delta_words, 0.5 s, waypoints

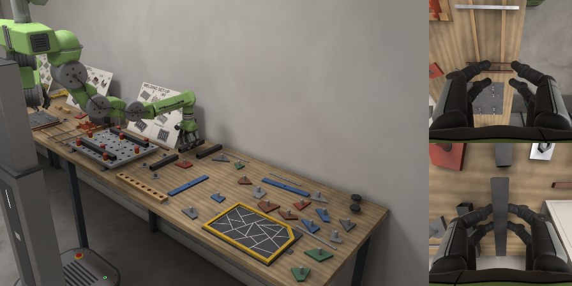R -132 825 1797, 0 100 0, -75 0 66, 18, tips 19 -17 145, 18 17 145, -18 17 145, -18 -18 145. L -1004 718 2084, 0 100 0, -68 0 -74, 34, tips 19 25 146, 18 -25 147, -18 -25 147, -18 25 147. Base. Camera 873, 0 41 91, 100 0 0

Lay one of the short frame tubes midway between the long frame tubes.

R left 68 up 76 near 9 close 15t500524488i500467482m500467482r500533482 L right 0 open 1t500501500i500499500m500500500r500500500 B500500500
